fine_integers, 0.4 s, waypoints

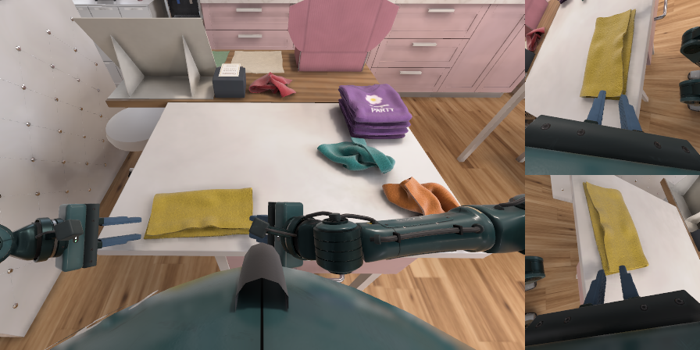R 347 13 845, 49 57 -66, 81 -2 59, 25. L 344 275 844, 48 -57 -66, -81 -1 -58, 25. Base. Head 0 49. Camera 107 0 1287, 66 0 -75, 0 -100 0
34681,1347,84513,18220,21917,12909,2473,34407,27481,84384,-18203,22001,-12904,2451,0,0,0,-16,8517

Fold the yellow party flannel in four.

34476,624,85862,20957,20547,11601,2857,34207,28251,85913,-19591,21623,-11776,2465,11,-22,0,-12,8516
